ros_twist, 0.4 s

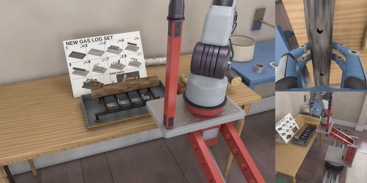R 635 -323 88, 0 0 -100, 12 99 0, 51, tips 19 -34 146, 18 33 146, -18 33 146, -18 -34 146. Base. Camera -413 509 750, 79 -26 -56, -32 -95 -2

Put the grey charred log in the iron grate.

twist: {linear: {x: 0.001, y: 0.194, z: 0.129}, angular: {x: -0.01, y: 0.01, z: -0.48}}
gripper: {position: 0.036}
thumb: {thumb_x: 0.000, thumb_y: 0.000, thumb_z: 0.000}
index: {index_x: 0.000, index_y: 0.000, index_z: 0.000}
middle: {middle_x: 0.000, middle_y: 0.000, middle_z: 0.000}
ring: {ring_x: 0.000, ring_y: 0.000, ring_z: 0.000}
cmd_vel: {linear: {x: 0.000, y: 0.000}, angular: {z: 0.000}}
